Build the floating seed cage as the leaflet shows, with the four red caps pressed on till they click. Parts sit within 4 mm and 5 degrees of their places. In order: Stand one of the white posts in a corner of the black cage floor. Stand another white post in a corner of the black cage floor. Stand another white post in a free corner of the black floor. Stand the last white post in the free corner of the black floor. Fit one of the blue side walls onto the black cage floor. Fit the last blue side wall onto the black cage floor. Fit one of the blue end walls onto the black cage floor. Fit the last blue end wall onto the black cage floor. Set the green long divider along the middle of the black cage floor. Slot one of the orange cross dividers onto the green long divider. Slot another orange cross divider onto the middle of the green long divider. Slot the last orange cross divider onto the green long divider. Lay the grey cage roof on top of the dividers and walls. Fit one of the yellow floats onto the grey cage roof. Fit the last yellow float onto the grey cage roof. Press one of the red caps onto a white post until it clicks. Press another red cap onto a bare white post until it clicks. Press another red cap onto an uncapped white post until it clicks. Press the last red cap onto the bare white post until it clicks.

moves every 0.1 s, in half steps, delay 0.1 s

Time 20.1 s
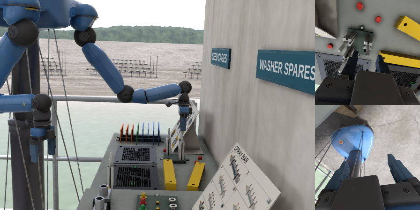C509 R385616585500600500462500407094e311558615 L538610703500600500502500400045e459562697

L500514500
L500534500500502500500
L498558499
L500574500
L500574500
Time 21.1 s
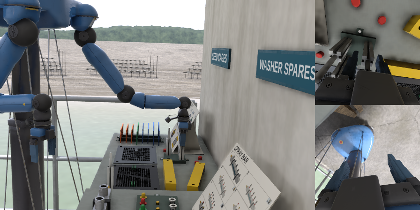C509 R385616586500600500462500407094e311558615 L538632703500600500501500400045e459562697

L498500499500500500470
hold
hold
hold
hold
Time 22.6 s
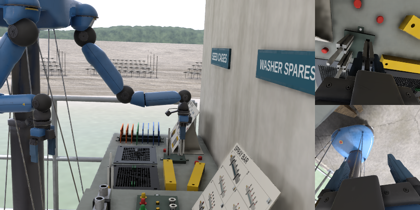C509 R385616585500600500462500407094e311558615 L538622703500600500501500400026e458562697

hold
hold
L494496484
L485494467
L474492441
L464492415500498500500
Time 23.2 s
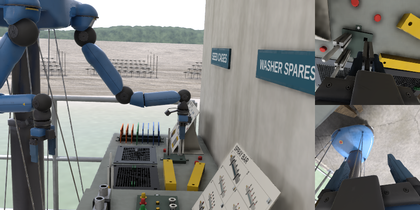C509 R385616586500600500462500407094e311558615 L537621699500600500501500400026e457564696

L460490403
L458490402
L458492402
L458496402
L459496400499498502500
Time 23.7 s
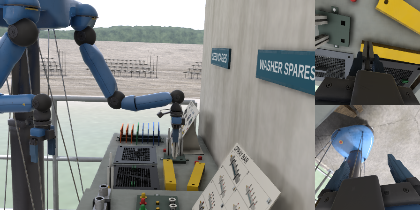C509 R385616585500600500462500407094e311558615 L526619674500600500502500400026e447569687

L459496400
L459496400
L459498400
L461500401498498499500
L462502400
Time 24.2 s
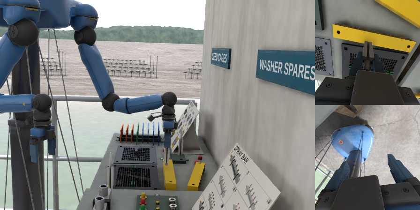C509 R385616585500600500462500407094e311558615 L514618646500600500503500400026e442570678

L465508399
L472514399
L479520399
L483526401500498500500
L485526412
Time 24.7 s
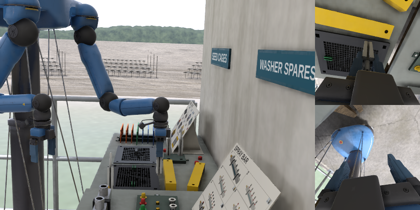C509 R385616586500600500462500407094e311558615 L505621618500600500504500400026e441567666

L489520429
L495512456
L497506479
L498502492
hold
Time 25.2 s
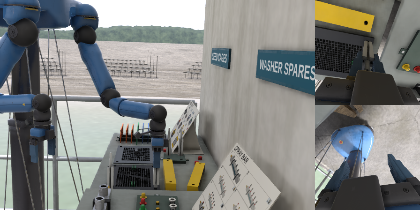C509 R385616585500600500462500407094e311558615 L502627601500600500505500400026e444562656

hold
hold
hold
L500504500
L500508500
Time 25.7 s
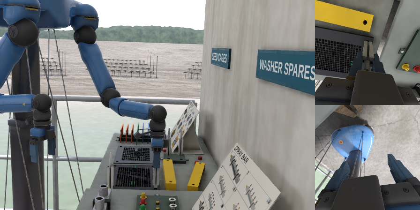C509 R385616585500600500462500407094e311558615 L502627601500600500505500400026e444562656

L502510501
L501510503500502500500
L499510502
L500510500
L500510500
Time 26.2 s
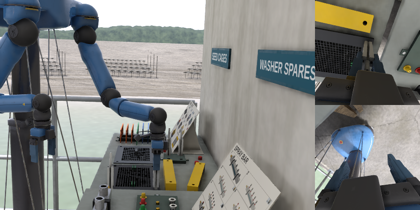C509 R385616585500600500462500407094e311558615 L502630601500600500504500400026e445562656

L500510500
L500510500
L500506500
hold
hold
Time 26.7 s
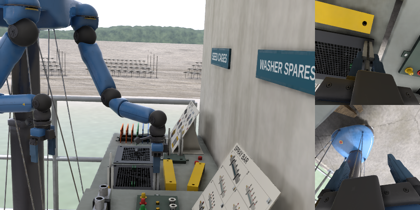C509 R385616585500600500462500407094e311558615 L502632601500600500504500400026e445561656

L500500500500500500519
hold
hold
hold
hold
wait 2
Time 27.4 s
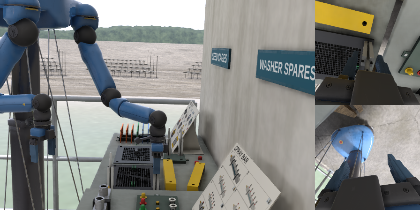C509 R385616585500600500462500407094e311558615 L503632601500600500504500400045e445561656

L497498501
hold
L500500500
hold
L500496500
L500484500
L500468500
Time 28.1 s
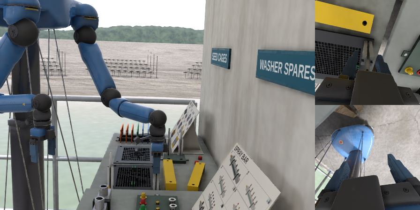C509 R385616585500600500462500407094e311558615 L502632601500600500504500400045e445561656

L500444500
L503424502
L511414509
L518414521
L521434549
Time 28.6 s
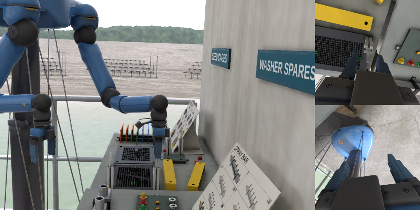C509 R385616585500600500462500407094e311558615 L504613603500600500504500400045e445562657

L522460581
L521482601
L519492607500502500500
L515498610
L512502607
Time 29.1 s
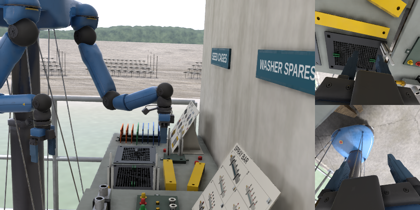C509 R385616586500600500462500407094e311558616 L510605627501600499503499400045e445566667

L512504607
L512504607
L512506607
L510506606
L509506608
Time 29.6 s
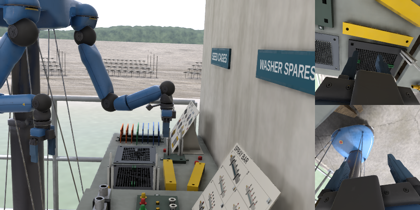C509 R385616585500600500462500407094e311558616 L513606657500600499503499400045e441571680

L509508608
L510508606
L510506606502502501500
L511506609
L511506609
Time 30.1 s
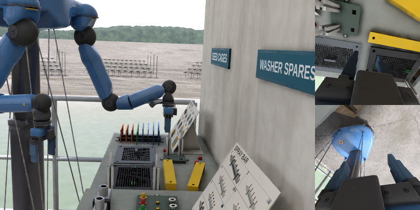C509 R385616585500600500462500407094e311558616 L516608687500600500502500400045e440573691

L512506607
L511506605
L510504592
L508502576
L506500549
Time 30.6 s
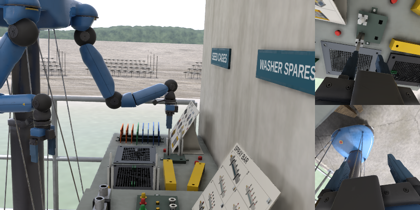C509 R385616586500600500462500407094e311558616 L520610715500600500502500400045e443571700

L504500524
L500500507500502500500
L499500502
hold
hold
hold
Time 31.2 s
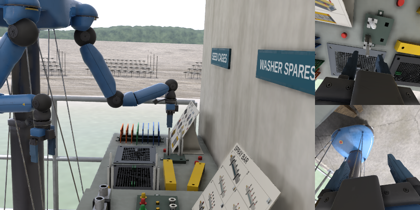C509 R385616585500600500462500407094e311558615 L520610720500600500501500400045e445570703

L500514500
L500534500
L500558500
L498574499
L498572499
